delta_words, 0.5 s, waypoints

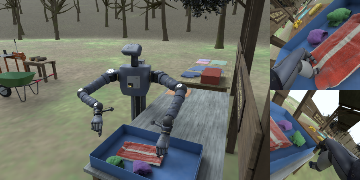R -255 699 1048, 5 88 -47, 10 -47 -88, 26, tips 15 18 125, 15 75 125, 6 43 74, -10 41 66, -22 39 60. L 143 786 936, -1 100 -1, 44 2 90, 7, tips 15 -31 124, 15 -62 125, 6 -44 74, -10 -40 66, -21 -39 59. Base. Camera 1616, -1 34 94, 100 2 0

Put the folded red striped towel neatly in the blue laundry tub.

R right 0 tipaway 0 open 1t500499500i500500500m500500500r500500500l501500498 L right 4 down 1 away 6 open 16t500511500i500489501m500500500r500500500l500500500 B500500500
